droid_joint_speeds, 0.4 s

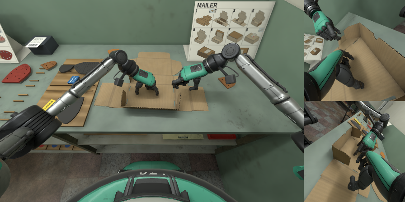R joints 41 46 -36 100 90 -77 -55, 460 -146 62, 1 8 -100, 5 100 8, 30, tips 15 16 107, 16 78 107, 6 43 74, -10 41 66, -21 39 60. L joints 49 26 -49 88 76 -77 -53, 474 22 16, 1 -1 -100, 7 100 -1, 60, tips 16 6 124, 15 -95 125, 6 -44 73, -9 -41 64, -21 -39 58. Torso joints 259. Base. Head 0 50. Camera 118 0 479, 55 0 -83, 0 -100 0

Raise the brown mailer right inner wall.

[-0.14, 0.18, 0.13, -0.07, 0.16, -0.02, -0.26, 0.69, 0.000, 0.000, 0.000, 0.000, 0.000, 0.000, 0.000, 0.000, 0.000, 0.000, 0.000, 0.000, 0.000, 0.000, 0.000, 0.00, 0.00, 0.00, 0.00, 0.00, 0.00, 0.00, 0.41, 0.000, 0.000, 0.000, 0.000, 0.000, 0.000, 0.000, 0.000, 0.000, 0.000, 0.000, 0.000, 0.000, 0.000, 0.000, 0.000, 0.000, 0.000, 0.000, 0.00, 0.00]
